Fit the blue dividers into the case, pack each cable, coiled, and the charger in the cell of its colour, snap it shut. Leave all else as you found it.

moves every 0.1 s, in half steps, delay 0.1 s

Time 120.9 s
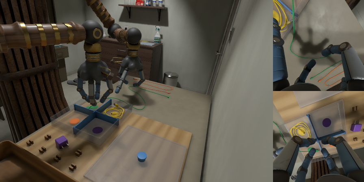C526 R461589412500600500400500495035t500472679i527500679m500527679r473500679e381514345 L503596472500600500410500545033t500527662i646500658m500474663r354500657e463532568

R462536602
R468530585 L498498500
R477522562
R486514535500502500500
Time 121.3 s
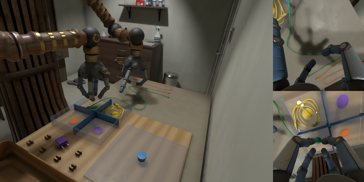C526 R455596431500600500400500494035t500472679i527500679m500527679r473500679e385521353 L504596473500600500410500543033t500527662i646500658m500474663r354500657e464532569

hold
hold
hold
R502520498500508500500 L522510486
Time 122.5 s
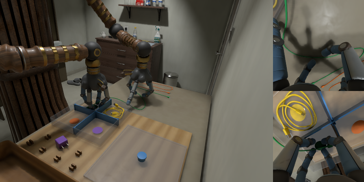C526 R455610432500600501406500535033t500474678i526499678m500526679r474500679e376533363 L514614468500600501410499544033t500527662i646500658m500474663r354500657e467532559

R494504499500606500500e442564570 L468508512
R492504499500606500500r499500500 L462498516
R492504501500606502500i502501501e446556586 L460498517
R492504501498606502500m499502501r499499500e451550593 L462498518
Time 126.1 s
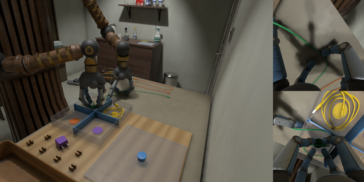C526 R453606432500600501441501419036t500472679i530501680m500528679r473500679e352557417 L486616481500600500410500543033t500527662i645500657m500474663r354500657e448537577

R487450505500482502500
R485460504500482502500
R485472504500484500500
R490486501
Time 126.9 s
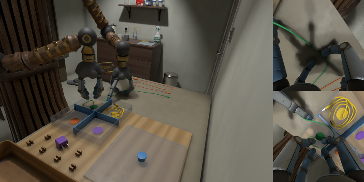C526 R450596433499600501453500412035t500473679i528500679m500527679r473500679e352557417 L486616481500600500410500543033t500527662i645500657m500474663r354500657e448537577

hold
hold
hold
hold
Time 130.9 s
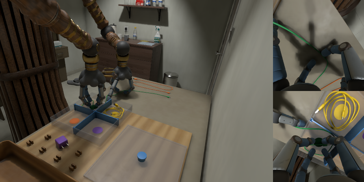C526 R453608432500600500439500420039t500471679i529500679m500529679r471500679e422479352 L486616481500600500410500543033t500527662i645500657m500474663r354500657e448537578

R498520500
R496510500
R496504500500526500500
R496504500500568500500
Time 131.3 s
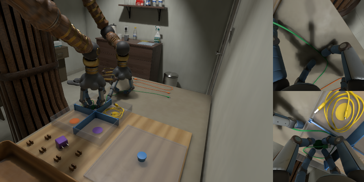C526 R453610433500600501434500425037t500472679i528500678m500529679r472500679e421482352 L486616481500600500410500543033t500527662i645500657m500474663r354500657e448537578

R496504498498598500500
R496504496498608500500i501501501
R498504496500610500500e430580492
R498504498500608500500
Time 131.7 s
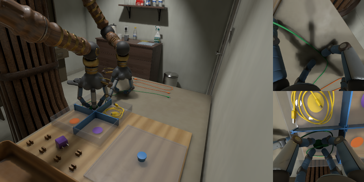C526 R453610432500600501400500492037t500472679i528499678m500529679r471501679e408497348 L486616481500600500410500543033t500527662i645500657m500474663r354500657e448537578

R498504498500608500500i502501501m499500501r500499500
R498504498498610500500t500498501
R496504500498610502500
R496504500500610500500i503502501
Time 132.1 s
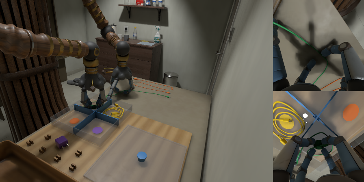C526 R454610432500600501425500567036t500472679i528499679m500528679r471500679e394513351 L486616481500600500410500543033t500527662i645500657m500474663r354500657e448537578

R496504498500608500500
R496504498500608500500m499502501
R498504500498610500500i502501501m499502500
R498504502498610500500t500498501e434576563
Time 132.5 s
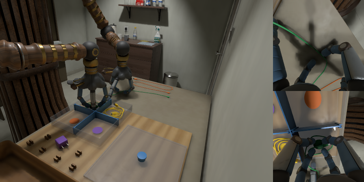C526 R454610431501600501487499599037t500472679i529500679m500528679r471500679e383524356 L486616481500600500410500543033t500527662i645500657m500474663r354500657e448537578

R498504502500610500500
R498504500500610500500
R498504500498610500500m501500500r497499501
R498504500498610500500t500498501m501499500r496499501
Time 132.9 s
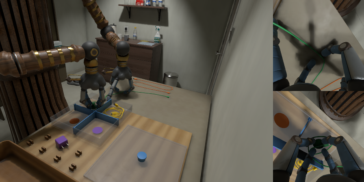C526 R454610432500600500571500571038t500471679i529500679m500529679r473500678e366543375 L486616481500600500410500543033t500527662i645500657m500474663r354500657e448537578

R498504500500610500500r497499501
R498504500500608500500
R498504500498608500500
R498504500498610500500
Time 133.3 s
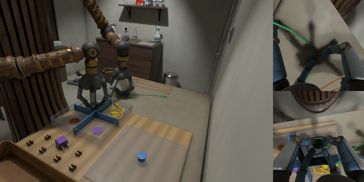C526 R454610432500600500600500508037t500471679i529500679m501528679r471500679e359550389 L486616481500600500410500543033t500527662i645500657m500474663r354500657e448537577

R498504500498610500500
R498504498498610500500r499499501
R498504496498608500500m498503501
R498504496498606500500
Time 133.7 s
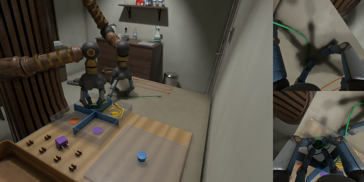C526 R453610432500600500567501426037t500471679i529500679m500528679r471500679e353556410 L486616481500600500410500543033t500527662i645500657m500474663r354500657e448537577

R498504498498604500500
R498504498500602500500e498504534
R498504498500600500500i502502501
R498504498498600500500
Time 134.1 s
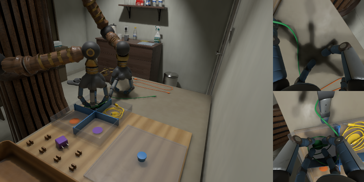C526 R454610432500600501498501400038t500471679i529500679m500528679r471500679e352557416 L486616481500600500410500543033t500527662i645500657m500474663r354500657e448537577

R496504498498600502500
R497504494500600500500
R499504494500600500500m500502501
R499502494500600502500i505502502e500502516
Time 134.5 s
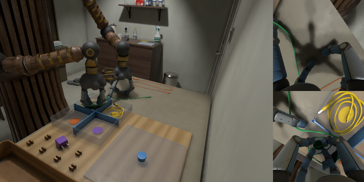C526 R454610432500600501431501427038t500471679i528501679m500528679r472500679e352557417 L486616481500600500410500543033t500527662i646500657m500474663r354500657e448537577

R496502498500600502500
R496504498498556500500t500499500m500502500
R496504498500486500500i503501501
R496500498500442500500r499499500e501500506
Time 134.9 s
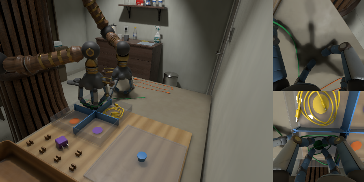C526 R454610432500600501411500455040t500470679i529502679m500530679r471499679e352557418 L486616481500600500410500543033t500527662i646500657m500474663r354500657e448537577

R496496498500428500500i503499501r499500500
R496484498500438500500i503498501m500499500
R496470500500458500500t500501500i500498500r500501500
R494456499500472500500i499499500r501501500e509500505
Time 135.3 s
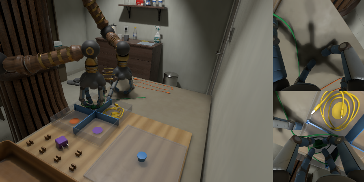C526 R453607432500600500439500421040t500470679i531501680m500530679r470499679e352557418 L486616481500600500410500543033t500527662i646500657m500474663r354500657e448537577

R490448503500478500500i498499499e509500505
R485454504500482500500e505500505
R485464504500484500500e504500502
R488478503500488502500i499500500
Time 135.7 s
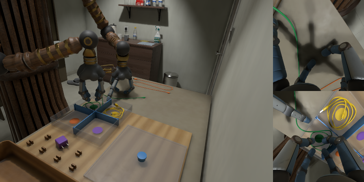C526 R451597433500600500452500412038t500471679i529500679m500529679r471500679e353557417 L486616481500600500410500543033t500527662i646500657m500474663r354500657e448537578

R494490501500494502500
hold
hold
hold
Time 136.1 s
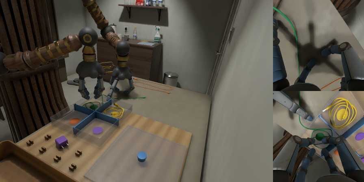C526 R451596433499600500454500411038t500471679i529500679m500529679r471500679e353557418 L486616481500600500410500543033t500527662i646500657m500474663r354500657e448537578

R496500498
R496500498500490498500
R498502500500454498500
R498502500500420500500
R498502498500404500500e505498495
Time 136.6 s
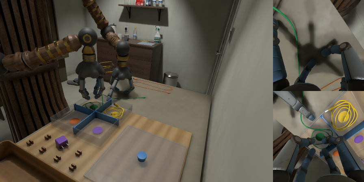C526 R451596433500600500476500403038t500471679i529500679m500529679r471500679e353557415 L486616481500600500410500543033t500527662i646500657m500474663r354500657e448537578

R498502498500402500500
R498502498500400500500
R498502500500398500500
R498502498500396500500e512492451
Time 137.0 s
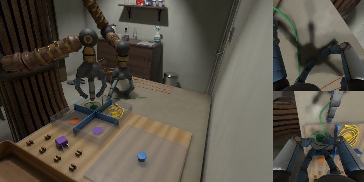C526 R451597433499600499549500413038t500471679i529500679m500529679r471500679e354556409 L486616481500600500410500543033t500527662i646500657m500474663r354500657e448537577

R498502498502394500500
R500502498502392500500
R500502498500392500500
R498504498502392500500
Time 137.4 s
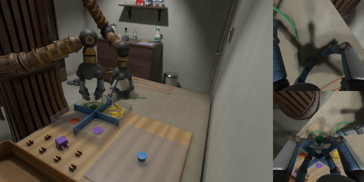C526 R452598433500600499597500476038t500471679i529500679m500529679r471500679e360551392 L486616481500600500410500543033t500527662i646500657m500474663r354500657e448537577

R498502498502392500500
R498502498502392500500
R498502500502392500500
R498502500502392500500
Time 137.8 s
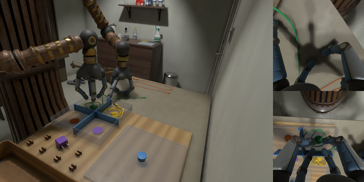C526 R452598432500600499583501555038t500471679i529500679m500529679r471500679e370540370 L486616481500600500410500543033t500527662i646500657m500474663r354500657e448537578

R498502498502392500500
R498504498502392500500
R498502498502394500500
R498502498502394500500
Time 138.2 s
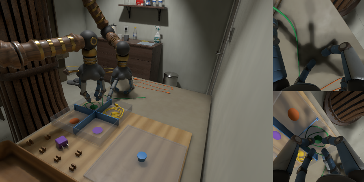C526 R452599432501600499516501599038t500471679i529500679m500529679r471500679e383524355 L486616481500600500410500543033t500527662i646500657m500474663r354500657e448537578

R498502498502392500500e557428460
R498502498502392502500
R500502498502392500500
R500502498500392500500
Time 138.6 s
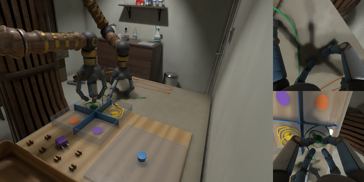C526 R453600432500600500438500579038t500471679i529500679m500529679r471500679e396508348 L486616481500600500410500543033t500527662i646500657m500474663r354500657e448537578

R498502500500392500500
R500502500502392500500
R500500500502392500500
R498500500502392500500
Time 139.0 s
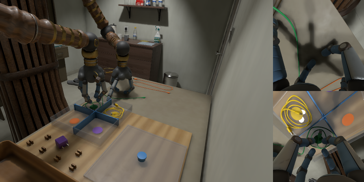C526 R453601432500600500400500508038t500471679i529500679m500529679r471500679e410491346 L486616481500600500410500543033t500527662i646500657m500474663r354500657e448537578

R498502498500392500500
R498506498500392500500
R498512500500394500500
R498520500502422500500
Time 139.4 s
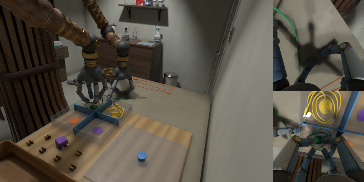C526 R453602432500600500427500432038t500471679i529500679m500529679r471500679e422477350 L486616481500600500410500543033t500527662i646500657m500474663r354500657e448537578

R498530500502464500500
R496534500
R496530500
R498520500
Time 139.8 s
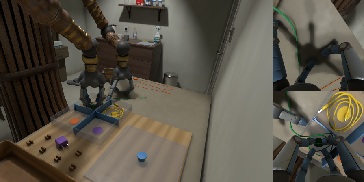C526 R453609432499600501447500415038t500471679i529500679m500529679r472500679e424479352 L486616481500600500410500543033t500527662i646500657m500474663r354500657e448537578

hold
R496504500498530500500
R496504500498574500500r497500500
R496504498500600500500
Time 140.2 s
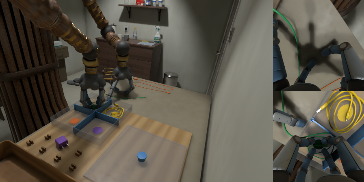C526 R453610432499600500434500425037t500472679i528499679m500529679r472500679e420484351 L486616481500600500410500543033t500527662i646500657m500474663r354500657e448537578

R498504496500610500500i502501500r499500500e432578482
R498504496498612500500
R496504498498610500500
R498504498500610500500i502501501
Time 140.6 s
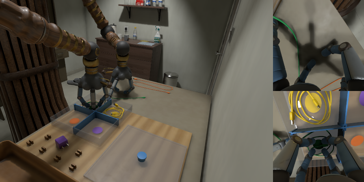C526 R453610432500600501400500496037t500472678i529500678m500528679r471500679e406499348 L486616481500600500410500543033t500527662i646500657m500474663r354500657e448537578

R498504498500610500500t500498500i501501501
R496504498498610500500t500498501m498501501
R496504500498610500500
R498502500500612500500t500498501m499501501
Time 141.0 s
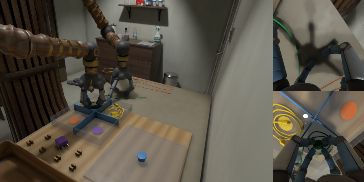C526 R453610432500600501429500570037t500472678i529500678m500528679r471501679e391515351 L486616481500600500410500543033t500527662i646500657m500474663r354500657e448537578

R498504500500612500500m499502501
R498504498498610500500t500498501i501501501
R498504498498610500500e433578561
R498504500500610500500i501502501
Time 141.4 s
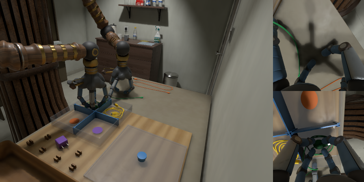C526 R453610431501600500503500600037t500471679i529500679m500528679r471501679e376531361 L486616481500600500410500543033t500527662i646500657m500474663r354500657e448537578

R496504500500610500500r500498500
R498504498498612500500m500501500
R498504498498612500500i503501501r498497501
R498504500500612500500r498498501
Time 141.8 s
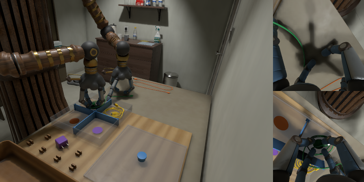C526 R453610431501600500575500566038t500471679i528501679m500529679r472500678e364545378 L486616481500600500410500543033t500527662i646500657m500474663r354500657e448537578

R498504500500612500500r498499501
R498504500498610500500
R498504500498610500500i502501501
R498504500498612500500
